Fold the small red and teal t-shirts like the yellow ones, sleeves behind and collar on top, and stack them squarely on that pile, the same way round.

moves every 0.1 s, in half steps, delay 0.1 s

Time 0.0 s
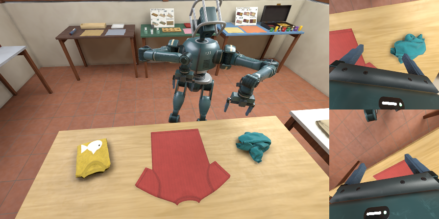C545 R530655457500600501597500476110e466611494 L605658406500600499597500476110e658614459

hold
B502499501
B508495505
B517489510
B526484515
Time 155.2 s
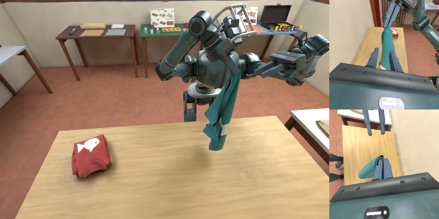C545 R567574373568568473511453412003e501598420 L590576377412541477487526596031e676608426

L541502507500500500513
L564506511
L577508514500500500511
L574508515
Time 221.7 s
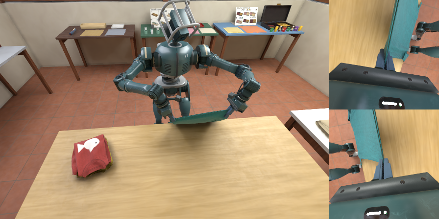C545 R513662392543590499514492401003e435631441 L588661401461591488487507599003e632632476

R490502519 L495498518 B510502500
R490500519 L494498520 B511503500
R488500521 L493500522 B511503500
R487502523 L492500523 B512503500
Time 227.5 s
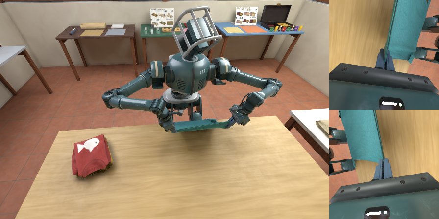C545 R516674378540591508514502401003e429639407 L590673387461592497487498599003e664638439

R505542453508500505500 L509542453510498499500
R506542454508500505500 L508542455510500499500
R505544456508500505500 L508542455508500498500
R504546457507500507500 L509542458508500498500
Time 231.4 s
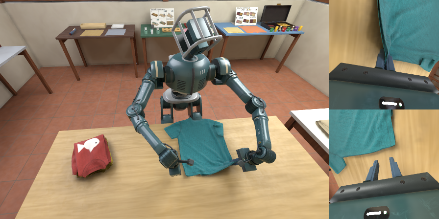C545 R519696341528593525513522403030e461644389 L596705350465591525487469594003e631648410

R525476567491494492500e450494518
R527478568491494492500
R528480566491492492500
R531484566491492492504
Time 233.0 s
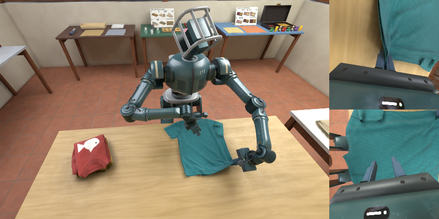C545 R552687394542590515533500406041e455647392 L596705350466591525487469594003e631648410

R556512553502496497500
R560516551502496497500
R561518552499494497500
R562520551499494497500
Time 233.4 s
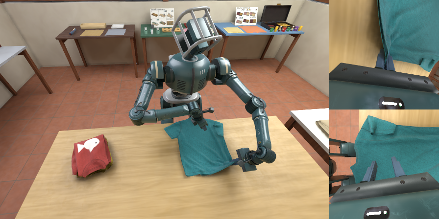C545 R564690406543588517536501407041e466650389 L596705350466591525487469594003e631648410

R564522549502496497500e569514497
R566524548502496497500e569514500
R569526548501494496500
R564526544501494496500
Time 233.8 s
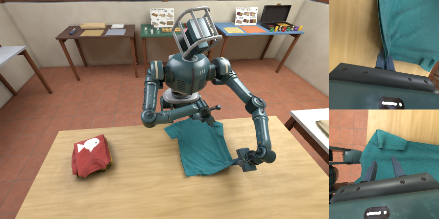C545 R580696418544587520541500409041e486655388 L596705350466591525487469594003e631648410

R540516526
R513504509
hold
hold
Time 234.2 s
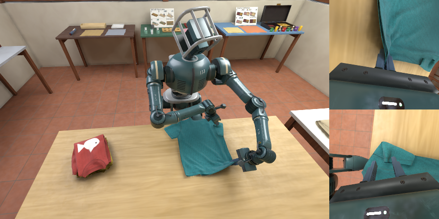C545 R588698423545587521542500409041e491656389 L596705350466591525487469594003e631648410

R506514502 L504502501
R513528506 L507502500499500497500
R516532508 L509504501
R516528505 L507502500
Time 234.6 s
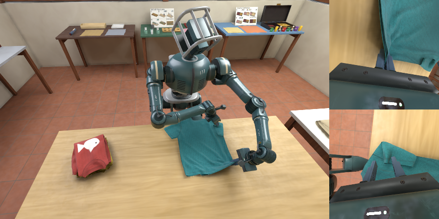C545 R589702424545587521542500409041e493659390 L597705350467591524487470594003e631648410

R513526506 L507504500499502497500
R511522505 L507504500
R508514503 L506502499
R504510501500500500492 L507502500499500497500
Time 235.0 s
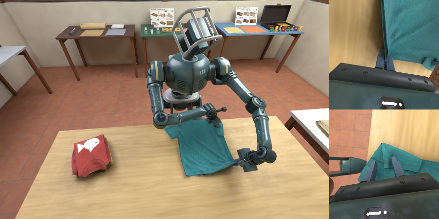C545 R592707425545587521542500409041e495661392 L598706350468592524487470595003e632648410

R502506501 L506502499
R502502501500500500486 L506502499499500497500
L504502501499502497500
R500500500500500500493 L504502501
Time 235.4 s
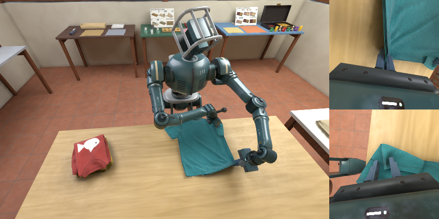C545 R593709425545587521542500409027e496662392 L600706350470592524486471595003e632647410

L503502499499500497500
R498500499500500500493 L502500501499500497500
L502500501
hold
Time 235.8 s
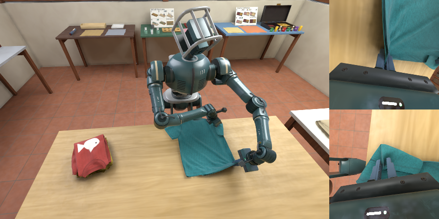C545 R593709425545587521543500409013e496662392 L600706350471593523487472595003e632647410

R500500500500500500496 L500500500499500497500
L500500500
R500500500500500500497 L501500498500500500500
hold
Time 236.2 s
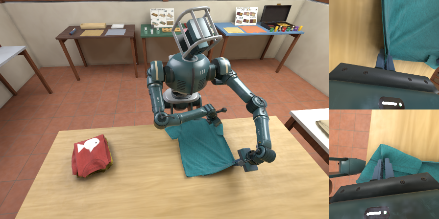C545 R592709425545587521543500409004e496662392 L600706350473593523486473595003e632647410

R500500500500500500506
hold
R500500500500500500495
hold
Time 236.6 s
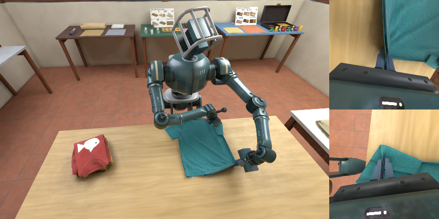C545 R593709425545587521543500409007e496662392 L600707350472593523486472595003e632647410

hold
hold
hold
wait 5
R500494500 L500498500505486496500
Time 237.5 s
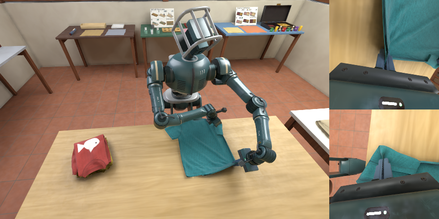C545 R593708425545587521542500409002e496662392 L600707350472593523487472595003e632647410

R500486500 L500496500510472492500
R498480499 L499496502511466490500
R498480499 L497496501510464492500
R497478501499500502500 L498494499510464492500
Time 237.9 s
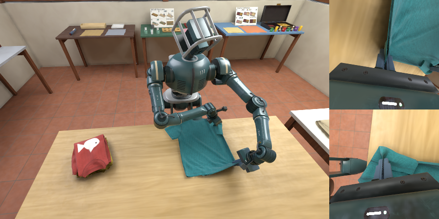C545 R592705425545587521542500409002e496660391 L600706350472593523463467587003e632647410

R494476501 L498494499511464490500
R493476500 L496496499511466490500
R491476496 L496496499511466490500
R489474498 L496496499511466490500
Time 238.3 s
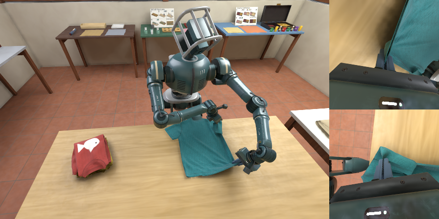C545 R591700425545587521542500409002e495657390 L599705350472593524439464571003e632646410

R488474500501498503500 L494494498510466492500
R484476499 L494494498508464491500
R481476500 L494496498509464489500
R478476497499500502500 L492496497511466490500
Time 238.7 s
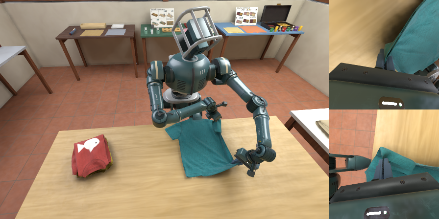C545 R588695424544588521543500410002e494654389 L598704350472593523423464552003e632645410

R478476497 L489496498511466490500
R475478498 L491496499511464490500
R472480496 L489496498510464492500
R469482496499498502500 L488496497510466492500
